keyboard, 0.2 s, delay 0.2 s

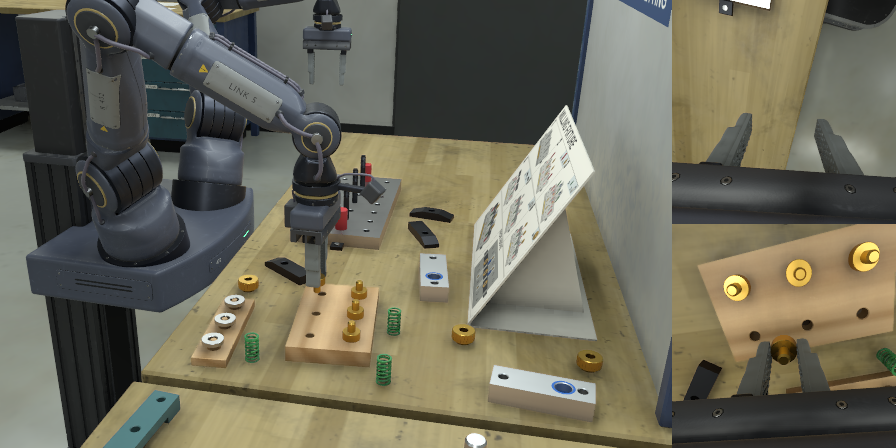R -23 484 987, 0 100 0, -25 0 -97, 24. L -18 335 1749, -1 100 0, -100 -1 10, 61. Base. Camera 559, 1 38 93, 100 -1 0

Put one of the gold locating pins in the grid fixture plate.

R> d2 r4 w55 x13
